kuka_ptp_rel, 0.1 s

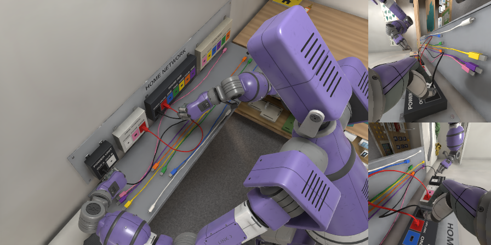R joints 66 30 -47 125 32 -63 -42, 524 6 166, 81 1 -59, -1 100 0, 9, tips 15 30 124, 16 64 125, 7 43 74, -10 40 66. L joints 62 50 -12 66 108 -79 -141, 592 357 119, 77 -27 -58, 33 94 0, 7, tips 17 -32 124, 15 -63 125, 7 -44 67, -10 -41 61. Torso joints 410. Base. Camera 100 543 1077, 35 -45 -82, -82 -58 -3

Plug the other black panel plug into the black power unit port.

R: GRIP(8.6)
L: GRIP(7.5)
